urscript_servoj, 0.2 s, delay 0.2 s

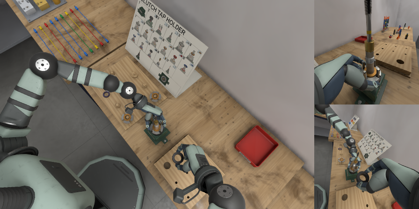R joints 170 66 38 107 54 -50 -55, 403 -253 269, -25 37 -90, 83 56 0, 17, tips 13 19 104, 12 59 105, 5 38 53, -8 37 47. L joints 110 17 52 92 -1 -21 -24, 472 -101 74, -49 -50 -71, -72 70 0, 35, tips 13 -7 105, 13 -72 105, 6 -37 53, -8 -36 47. Torso joints 638. Base. Camera 325 -253 847, 28 26 -93, 63 -77 -3
servoj([2.9638, 1.1435, 0.6694, 1.8729, 0.9496, -0.8742, -0.9617]) # right
rq_move(201) # right
set_thumb([0.013, 0.019, 0.104]) # right
set_index([0.012, 0.059, 0.105]) # right
set_middle([0.005, 0.038, 0.053]) # right
set_ring([-0.008, 0.037, 0.047]) # right
servoj([1.9159, 0.3048, 0.9128, 1.6032, -0.0152, -0.3692, -0.4194]) # left
rq_move(145) # left
set_thumb([0.013, -0.007, 0.105]) # left
set_index([0.013, -0.072, 0.105]) # left
set_middle([0.006, -0.037, 0.053]) # left
set_ring([-0.008, -0.036, 0.047]) # left
set_torso([0.638])
set_base([0.000, 0.000, 0.0000])

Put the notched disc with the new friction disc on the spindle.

rq_move(248) # right
set_thumb([0.015, 0.040, 0.098]) # right
set_index([0.016, 0.039, 0.099]) # right
servoj([1.9124, 0.3028, 0.9117, 1.6020, -0.0159, -0.3663, -0.4203]) # left
rq_move(194) # left
set_thumb([0.014, -0.024, 0.102]) # left
set_index([0.014, -0.055, 0.103]) # left
set_base([0.000, 0.000, 0.0001])
